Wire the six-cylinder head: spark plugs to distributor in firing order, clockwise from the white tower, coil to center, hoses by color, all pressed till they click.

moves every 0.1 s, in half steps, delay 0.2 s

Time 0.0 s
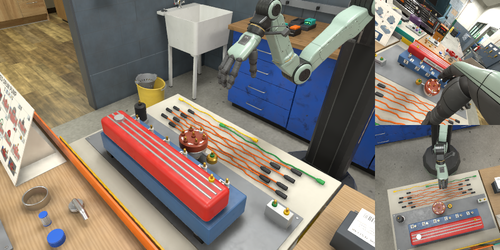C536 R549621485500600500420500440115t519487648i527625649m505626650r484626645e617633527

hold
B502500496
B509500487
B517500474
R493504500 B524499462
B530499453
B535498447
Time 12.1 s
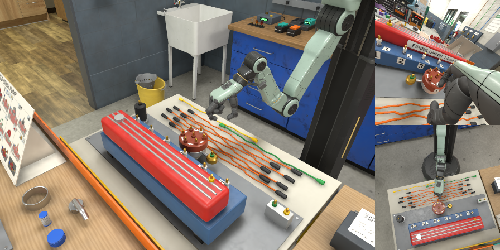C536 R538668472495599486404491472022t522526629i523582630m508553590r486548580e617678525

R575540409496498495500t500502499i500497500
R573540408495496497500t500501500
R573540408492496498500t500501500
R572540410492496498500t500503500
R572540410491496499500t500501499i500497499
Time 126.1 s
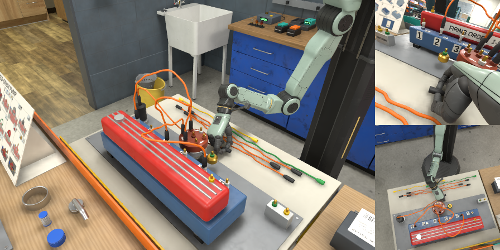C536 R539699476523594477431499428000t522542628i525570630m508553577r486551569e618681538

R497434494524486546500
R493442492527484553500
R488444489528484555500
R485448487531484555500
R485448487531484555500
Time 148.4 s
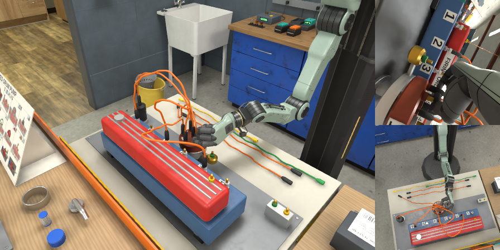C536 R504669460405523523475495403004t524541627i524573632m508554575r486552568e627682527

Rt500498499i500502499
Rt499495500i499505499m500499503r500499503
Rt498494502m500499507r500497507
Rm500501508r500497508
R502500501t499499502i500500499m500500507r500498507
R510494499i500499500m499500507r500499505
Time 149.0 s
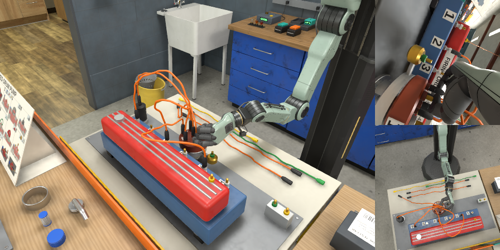C536 R503669460405523523475495403011t523536627i523578631m508553580r486550573e627682527

R523482497
R554466499m500499504r500500502
R585452505500502500500
R581458535496510495500
R554476570491518488500
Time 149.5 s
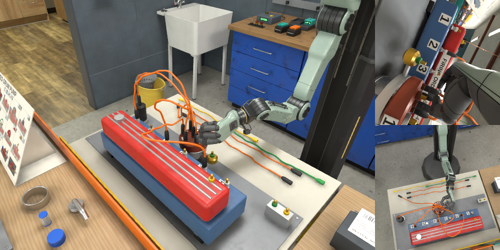C536 R515662460406523523475494403010t522536629i523578631m508552589r486548579e632683529

R509502597487526483500
R469520614486534480500
R452528620484538479500
R449530621481538480500
R451532622481538480500
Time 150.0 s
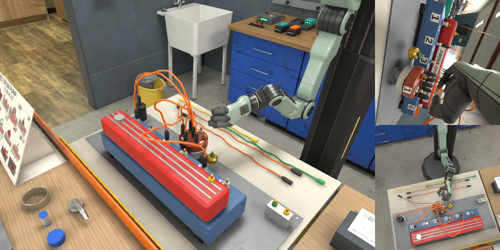C536 R517663486419541541451489414010t522536629i523577631m508552589r486548579e634685535

R450532623483540481500
R448534622483540481500
R447534620483540481500
R447536620483540481500
R445536623482542483500
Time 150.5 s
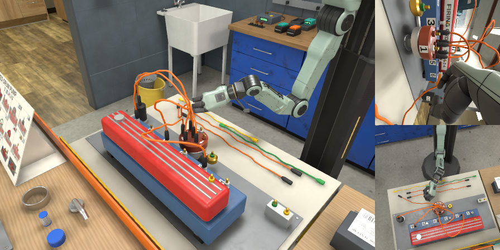C536 R506672517443560556424487436010t522536629i523577631m508552589r486548579e625683537

R444538622482544483500
R444538622482542483500
R444538622481542485500
R446538619483542486500
R458530598486534488500
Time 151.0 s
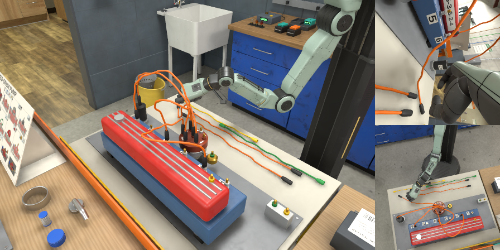C536 R491685553481578559403494476010t522536629i523577631m508552589r486548579e607676542

R471520571491524492500
R485510538495512497500
R495502513
R499500502
hold
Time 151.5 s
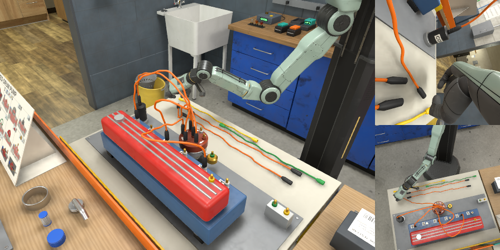C536 R485690569497584554400500495010t522536629i523577631m508552589r486548579e597670547

hold
hold
R500514500
R500530500
R499546502
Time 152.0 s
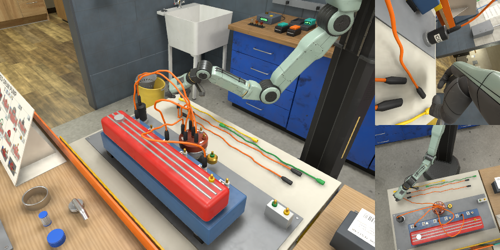C536 R485690569497584555400500495010t522536629i523577631m508552589r486548579e597671547

R497552501
R498550499
R500542500
R500530500
R500516500t500501500i500498500
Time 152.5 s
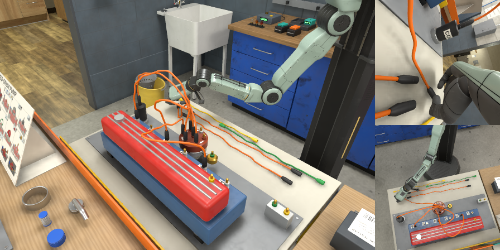C536 R485703569497584555400500495010t522536629i523577631m508552589r486548579e600672547

R500508500t500504500i501495500
Ri501495500
R503506499i501495500
Rt500502500i500495500
R502506501501500498500t500499500i500498500
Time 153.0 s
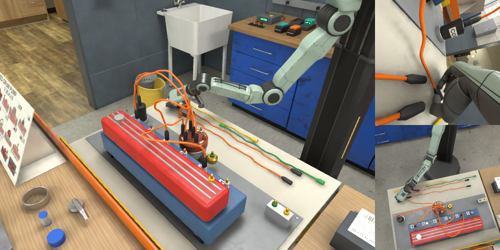C536 R484706569497584555400499495005t522539629i524573631m508552589r486548579e601673547

Rt501509495i502490495m500500499r500500499
Rt503521488i504480488m500500496r500500496
R502506501t504529481i506474481
Rt504528483m500500496r500500496
Rt504529482i505472481m500500496r500500497
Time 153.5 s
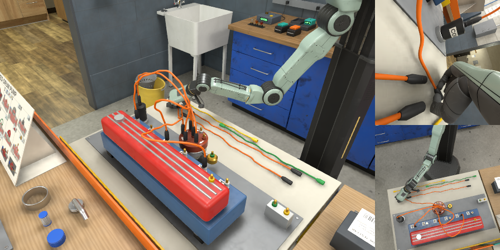C536 R484706569497584555400500495002t522540628i525571630m508552587r486548577e600673547

R503490499i506471481m500500496r500500497
R503472499i506471480m500500496r500501497
R501442494499502502500t504527483i505473481m500500496r500501497
R503418483495504504500t504523486i505477484m500500496r500501497
R513422452485512510500t504519489i504480487m500500497r500501497
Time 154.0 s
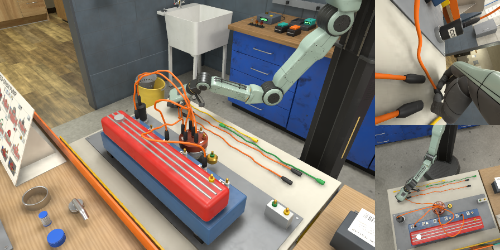C536 R485700569497584555400499495001t521541628i525571631m508552580r486549572e600672547

R525442415476522518500m500500497r500501497
R532454392469526522500t505522487i505477484m500501497r500501497
R533458385468528523500t505525485i506475482r500501498
R533460385465528524500t505528482i506472479m500502499r500501499
R533462385464528526500t506529481i507471478m500501500r500501500
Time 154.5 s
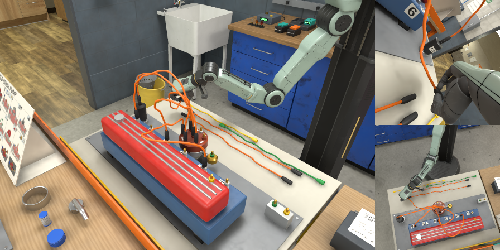C536 R490684549491592538402485513002t521541628i524571631m508553575r486551567e602673539

R535462386465528524500
R535462386465528524500
R535460386465526524500
R535460386464524526500
R533462385463524525500
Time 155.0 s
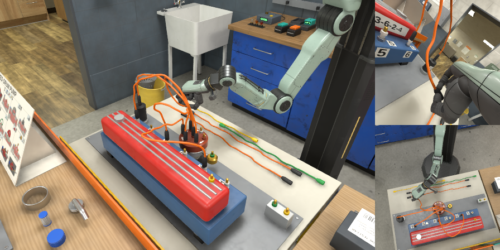C536 R499674516474596511415472545002t522541628i524571631m508554575r486552567e608674528

R533462385463524525500
R531462386463524525500
R529466385463524525500
R524466382463524525500
R518468384462522526500
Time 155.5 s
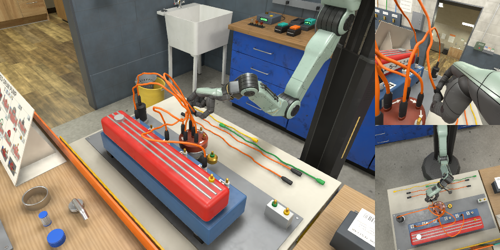C536 R507663484451586488436474573003t523541629i524571631m508554575r486552567e612672514

R510472381462520526500
R504476380460520525500
R490480386460518525500t503527483i506474480
R475486396465514524500t504529481i507472478
R450494430478508515500
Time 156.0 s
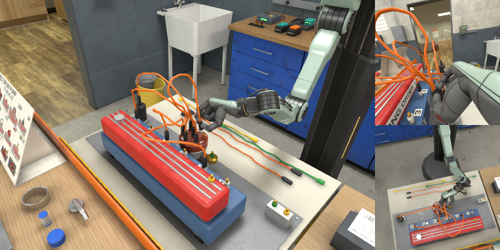C536 R509654450427563473459491591003t523541629i524570631m508554575r486552567e613663497

R430504469490502506500
R438512495
R462514501
R482510503t504532479i507470478
R494504503500500500500t503528483i506473482m500500499r500501499
